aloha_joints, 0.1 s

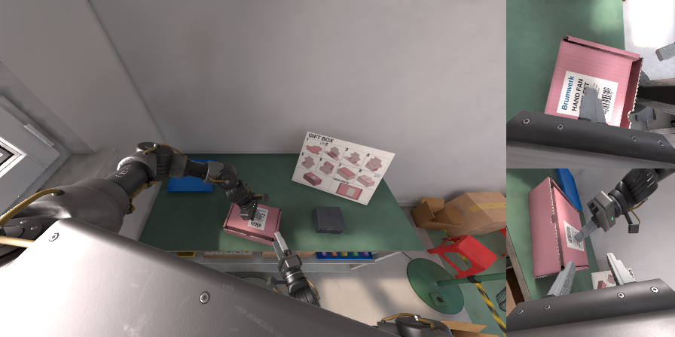R joints 17 23 -110 98 67 -12 -62, 338 -10 933, 80 57 -18, 22 1 98, 59. L joints 59 28 -101 94 -41 -16 55, 431 89 881, 2 -42 -91, -100 -4 0, 0. Torso joints 935. Base. Camera 121 22 1625, 60 18 -78, 29 -96 0
[1.026, 0.497, -1.771, 1.638, -0.717, -0.277, 0.954, 0.00, 0.295, 0.403, -1.917, 1.715, 1.176, -0.208, -1.083, 0.54, 0.935, 0.000, 0.000, 0.000]

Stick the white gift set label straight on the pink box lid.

[1.025, 0.499, -1.771, 1.642, -0.718, -0.276, 0.954, 0.00, 0.321, 0.492, -1.930, 1.787, 1.175, -0.184, -1.070, 0.57, 0.935, 0.000, 0.000, 0.000]
